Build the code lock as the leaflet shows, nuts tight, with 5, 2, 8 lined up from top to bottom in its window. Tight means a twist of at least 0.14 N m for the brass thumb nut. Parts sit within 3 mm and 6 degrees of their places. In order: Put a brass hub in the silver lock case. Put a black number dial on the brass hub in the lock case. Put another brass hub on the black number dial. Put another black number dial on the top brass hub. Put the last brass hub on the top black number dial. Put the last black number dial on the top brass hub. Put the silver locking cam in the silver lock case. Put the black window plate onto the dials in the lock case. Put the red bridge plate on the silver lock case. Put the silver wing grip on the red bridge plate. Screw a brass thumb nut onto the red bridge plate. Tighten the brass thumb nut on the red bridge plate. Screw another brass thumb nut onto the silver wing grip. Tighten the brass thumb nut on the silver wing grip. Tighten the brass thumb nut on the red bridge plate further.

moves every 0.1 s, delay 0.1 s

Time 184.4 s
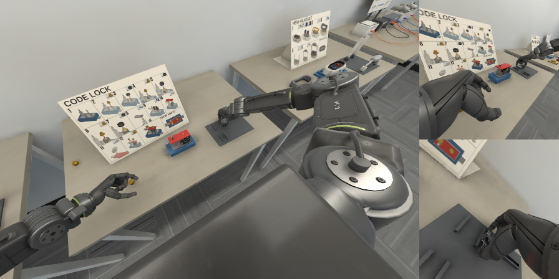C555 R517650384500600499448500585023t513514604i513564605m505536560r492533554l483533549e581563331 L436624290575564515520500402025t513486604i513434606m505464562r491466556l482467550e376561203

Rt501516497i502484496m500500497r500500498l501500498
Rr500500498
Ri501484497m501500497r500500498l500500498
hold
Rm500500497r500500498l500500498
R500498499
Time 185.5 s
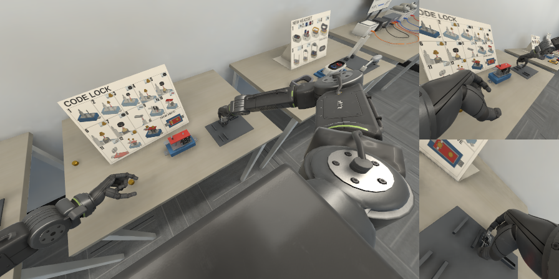C555 R517646384500600500448500585024t513514604i513563605m505537553r492533549l482534544e583560330 L436624290575564515520500402025t513486604i513434606m505464562r491466556l482467550e376561203

R500489499
R500495499
Rr500501499l500501499
hold
hold
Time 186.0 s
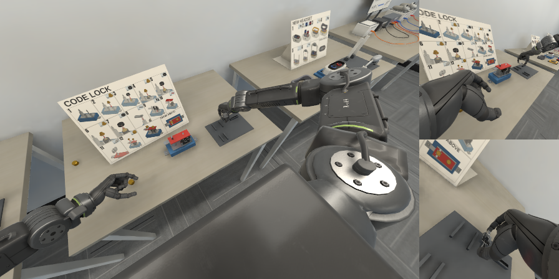C555 R517642384500600499448500585024t513514604i513563605m505538553r492535547l482535543e584559330 L436624290575564515520500402025t513486604i513434606m505464562r491466556l482467550e377561203

R492496494
R483493487
R468488478r500501500
R457483470e486500509
R447479464e478499513
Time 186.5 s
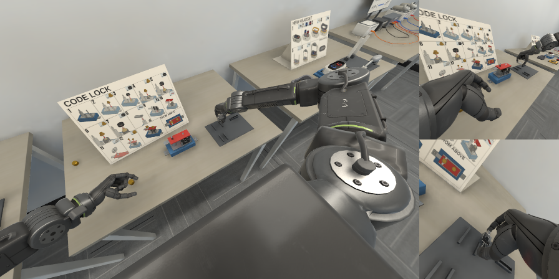C555 R509639379500600500448500585024t513514604i513563605m505538553r492535547l482535543e582560331 L436624290575564515520500402025t513486604i513434606m505464562r491466556l482467550e376561203

R441477460e473499515
R439476458e465501517
R438476457e459501518
R438476457e453500518
R438476457
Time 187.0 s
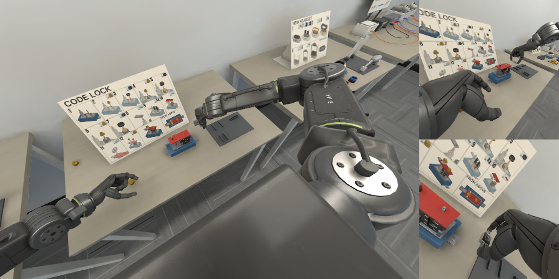C555 R485630363500600500448500585024t513514604i513563605m505538553r492536547l482535543e568560338 L436624290575564515520500402025t513486604i513434606m505464562r491466556l482467550e377561203

R438476457
R440477458499499501500
R448482463e448499508
R459489471
R474498481
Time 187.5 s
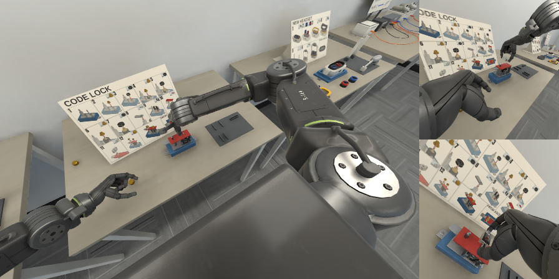C555 R462622347499600499448501585024t513514604i513563605m505538553r492536547l482535543e548560342 L436623290575564515519500402025t513486604i513434606m505464562r491466556l482467550e377561203

R487506490
R496508496
hold
hold
hold
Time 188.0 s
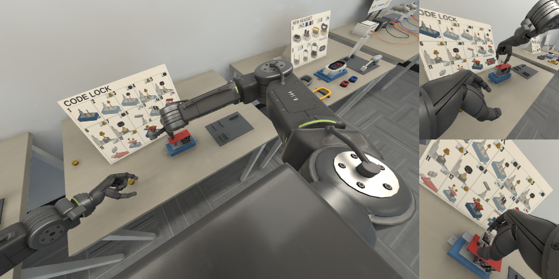C555 R458624345499600499447501585024t513514604i513563605m505538553r492536547l482535543e543561342 L436623290575564515520500402025t513486604i513434606m505464562r491466556l482467550e377561203

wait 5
R502500500
hold
hold
R502499500
hold
hold
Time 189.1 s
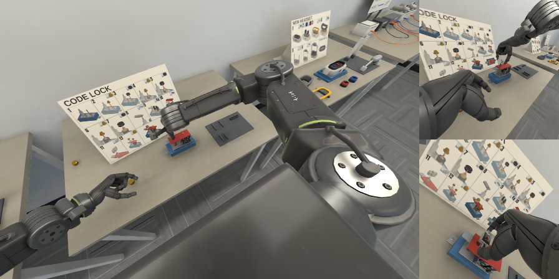C555 R458624345499600499447501585024t513514604i513563605m505538553r492536547l482535543e544561342 L436623290575564515520500402025t513486604i513434606m505464562r491466556l482467550e377561203

hold
R501502499501501500500
R501504499
R501507499t500515497
R501507500500500499500
R501506500
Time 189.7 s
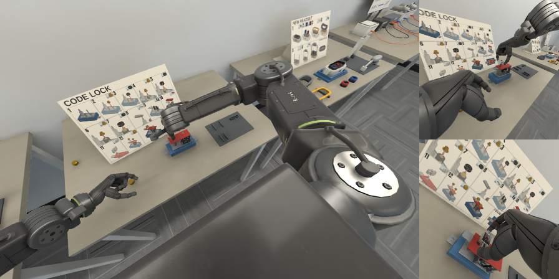C555 R459625345499600500448500585024t512514604i513563605m505538553r492536547l482535543e543562342 L436623290575564515520500402025t513486604i513434606m505464562r491466556l482467550e377561203

R501504500
R501503499
R501503499
R501503499
hold
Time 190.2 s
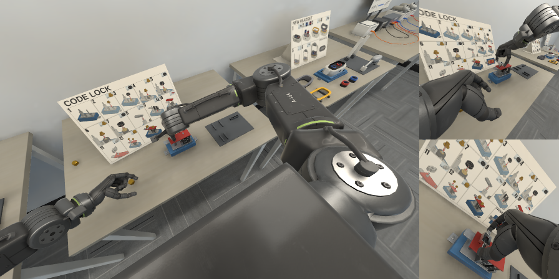C555 R459627345500600499448501585024t512514604i513563605m505538553r492536547l482535543e543563342 L436623290575564515520500402025t513486604i513434606m505464562r491466556l482467550e377561203

hold
hold
hold
R501502499501496500500
R501504499501492499500
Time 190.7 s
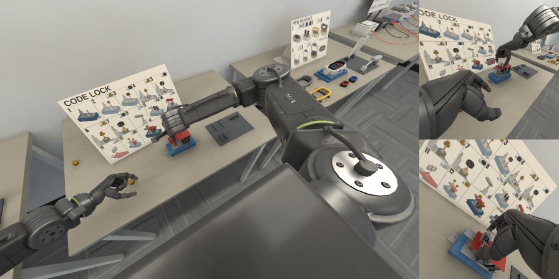C555 R459628345500600500447500585024t512514604i513563605m505538553r492536547l482535543e543564342 L436623290575564515520500402025t513486604i513434606m505464562r491466556l482467550e377561203

R501506499502490499500
R501506499502490498500
hold
R501502500
R501501500500498500500
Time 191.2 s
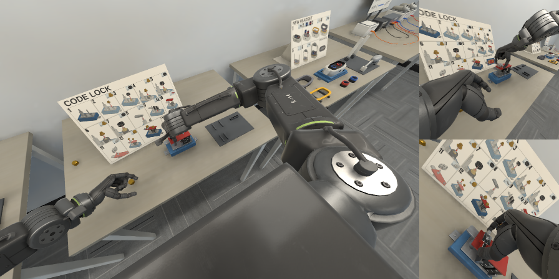C555 R458630345502600502438500578024t512514604i513563605m505538553r492536547l482535543e544564342 L436623290575564515520500402025t513486604i513434606m505464562r491466556l482467550e377561203

hold
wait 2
Rt501512499i502488498
Rt500504500i500496500
Rt500499500i500501500
Rt500499500i500501500
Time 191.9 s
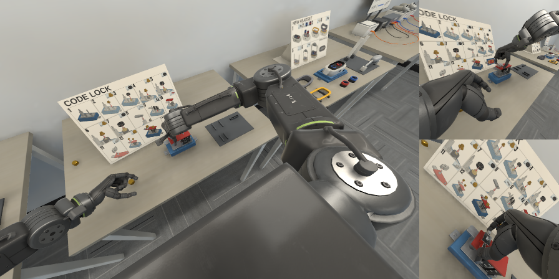C555 R458630345502600502437500578025t512513605i512564606m505538553r492536547l482535543e544564342 L436623290575564515520500402025t513486604i513434606m505464562r491466556l482467550e377561203

Rt500498500i500502500
Rt500498500i500502500
R501499499t500495500i500505500m500500501r500500501l500499501
Rt500497500m500499505r500498503
Rm500500505r500499505l500498504
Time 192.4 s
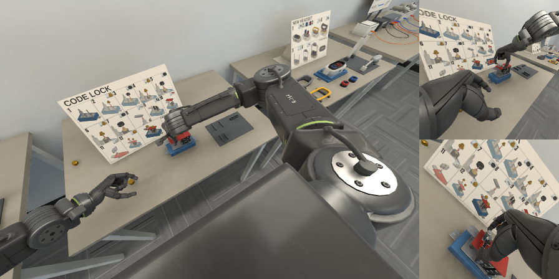C555 R458630345502600502437500578032t512508605i513569606m505537554r492535548l482534543e544564342 L436623290575564515519500402025t513486604i513434606m505464562r491466556l482467550e377561203

Rm500500505r500499503
Rm500500505r500500502l500500504
Rr500500502l501500503
Rl501500503
Rm500500501
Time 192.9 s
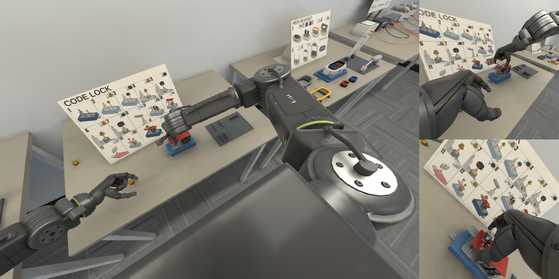C555 R458630345502600502437500578033t512508605i513570606m505537562r492534553l482533549e544564342 L436623290575564515520500402025t513486604i513434606m505464562r491466556l482467550e377561203

Rr500500502
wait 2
R501490499r500500501
R501482499e500487502
R501476499
R501477500
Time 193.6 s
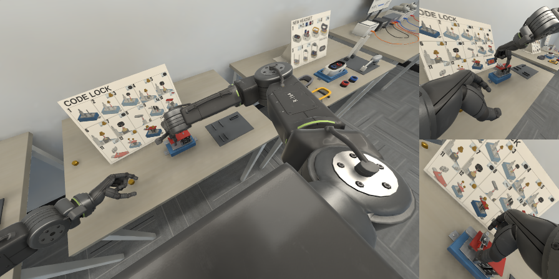C555 R458626345502600502437500578033t512508605i513570606m505537562r492534555l482533550e544561342 L436624290575564515520500402025t513486604i513434606m505464562r491466556l482467550e377561203

R501484499
hold
hold
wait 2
Ri500501500m500500501
Rt500496500i502506500m500500510
